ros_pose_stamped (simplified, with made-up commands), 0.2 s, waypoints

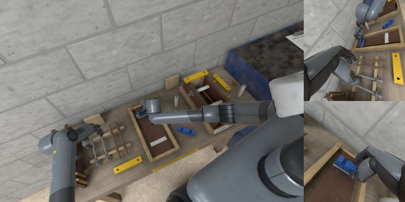R 625 -4 46, 1 2 -100, 99 -15 1, 17, tips 16 29 124, 25 62 125, 6 63 124, -14 43 56. L 538 315 200, 0 0 -100, -53 85 -1, 54, tips 17 -11 124, 27 -82 125, 6 -83 125, -16 -83 121. Base. Camera 99 185 931, 52 -23 -82, -53 -84 -10
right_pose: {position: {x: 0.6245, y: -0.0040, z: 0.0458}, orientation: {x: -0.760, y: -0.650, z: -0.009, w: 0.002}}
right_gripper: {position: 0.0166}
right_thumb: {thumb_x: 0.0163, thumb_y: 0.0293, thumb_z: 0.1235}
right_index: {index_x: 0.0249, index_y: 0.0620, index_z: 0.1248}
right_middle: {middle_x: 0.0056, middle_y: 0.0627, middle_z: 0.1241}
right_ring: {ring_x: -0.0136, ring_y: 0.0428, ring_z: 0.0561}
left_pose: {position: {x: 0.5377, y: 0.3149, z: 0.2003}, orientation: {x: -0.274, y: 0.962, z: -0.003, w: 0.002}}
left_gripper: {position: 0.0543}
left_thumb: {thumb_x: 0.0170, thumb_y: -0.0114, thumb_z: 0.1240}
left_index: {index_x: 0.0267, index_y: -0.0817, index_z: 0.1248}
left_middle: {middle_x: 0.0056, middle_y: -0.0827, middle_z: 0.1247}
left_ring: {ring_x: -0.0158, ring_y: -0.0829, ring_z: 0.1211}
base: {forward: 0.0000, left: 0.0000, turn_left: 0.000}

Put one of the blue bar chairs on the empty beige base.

right_pose: {position: {x: 0.6242, y: -0.0051, z: 0.0376}, orientation: {x: -0.763, y: -0.647, z: -0.013, w: 0.001}}
right_gripper: {position: 0.0019}
right_thumb: {thumb_x: 0.0194, thumb_y: 0.0496, thumb_z: 0.1167}
right_index: {index_x: 0.0239, index_y: 0.0504, index_z: 0.1208}
right_middle: {middle_x: 0.0056, middle_y: 0.0544, middle_z: 0.1209}
right_ring: {ring_x: -0.0134, ring_y: 0.0429, ring_z: 0.0562}
left_pose: {position: {x: 0.5378, y: 0.3150, z: 0.2002}, orientation: {x: -0.274, y: 0.962, z: -0.003, w: 0.002}}
left_gripper: {position: 0.0546}
left_thumb: {thumb_x: 0.0171, thumb_y: -0.0111, thumb_z: 0.1240}
left_index: {index_x: 0.0267, index_y: -0.0820, index_z: 0.1248}
left_middle: {middle_x: 0.0056, middle_y: -0.0829, middle_z: 0.1246}
left_ring: {ring_x: -0.0162, ring_y: -0.0828, ring_z: 0.1211}
